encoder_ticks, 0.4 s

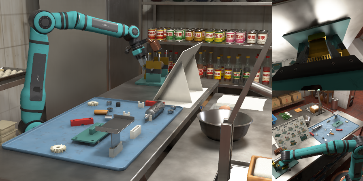R joints -57 4 100 -20 60 58, 493 550 89, 41 8 -91, -12 99 4, 60. Base. Camera 1421 -1436 495, -43 87 -25, 89 45 0
1396,2091,3185,1815,2729,2713,60,0,0,2048

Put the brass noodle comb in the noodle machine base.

1390,2102,3200,1797,2722,2727,50,0,0,2048
